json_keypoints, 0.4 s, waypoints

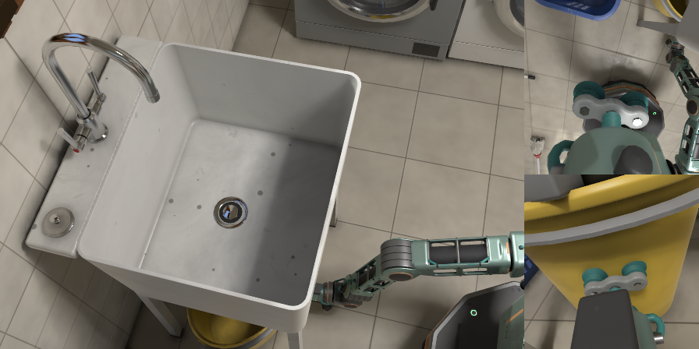R 703 -114 172, 98 17 2, 17 -98 2, 0. L 544 226 763, 0 0 -100, 0 -100 0, 40. Camera 507 353 1989, 19 -41 -89, -96 -26 -8
{"right": {"points": [585.1, -134.2, 168.8, 701.6, -103.7, 171.5, 705.0, -123.4, 171.9]}, "left": {"points": [543.7, 226.3, 883.5, 543.6, 196.4, 763.5, 543.6, 256.4, 763.5]}}

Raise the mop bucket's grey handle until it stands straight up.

{"right": {"points": [560.8, -182.8, 170.5, 677.3, -152.6, 171.3, 680.7, -172.3, 171.7]}, "left": {"points": [543.8, 226.2, 883.2, 543.8, 196.3, 763.2, 543.8, 256.3, 763.2]}}
